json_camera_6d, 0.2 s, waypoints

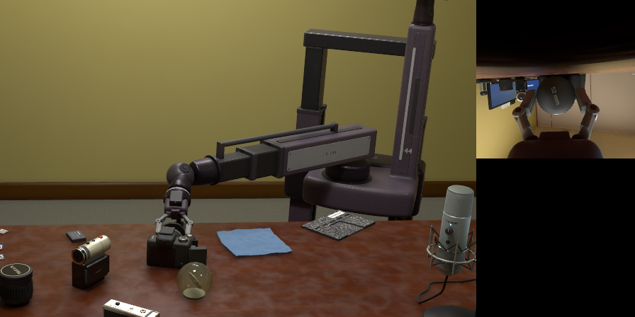R -160 184 1839, -4 71 -70, 100 6 0, 59. Camera 767, 6 -95 -30
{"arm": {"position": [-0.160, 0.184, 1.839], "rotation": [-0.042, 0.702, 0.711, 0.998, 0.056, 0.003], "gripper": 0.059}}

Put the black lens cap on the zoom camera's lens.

{"arm": {"position": [-0.160, 0.187, 1.827], "rotation": [-0.028, 0.709, 0.705, 0.997, 0.068, -0.030], "gripper": 0.053}}
